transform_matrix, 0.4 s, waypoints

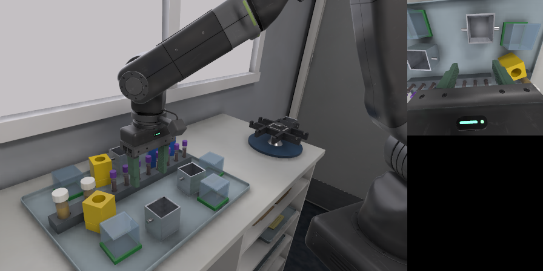R 357 443 933, 0 0 -100, -45 89 0, 68. Base. Camera -130 561 1264, 81 -41 -42, -41 -91 8
matrix: -0.894 -0.448 -0.001 0.357 -0.448 0.894 0.003 0.443 0.000 0.004 -1.000 0.933; gripper: 0.068
base: 0.000 0.000 0.000

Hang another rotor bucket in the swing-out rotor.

matrix: -0.913 -0.408 0.001 0.293 -0.408 0.913 0.001 0.430 -0.001 0.001 -1.000 0.930
